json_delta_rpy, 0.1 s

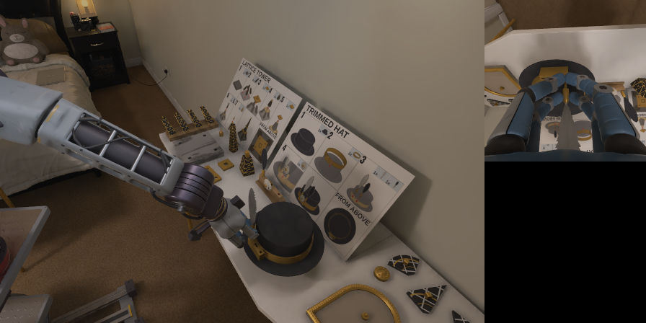R 1026 -15 140, 43 21 -88, -41 91 2, 0, tips 18 -6 146, 18 7 146, -18 13 147, -18 -11 147. Base. Camera 989 -468 764, 5 76 -65, 100 -8 -1

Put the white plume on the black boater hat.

{"arm": {"position": {"x": 0.0, "y": -0.1, "z": -1.3}}}
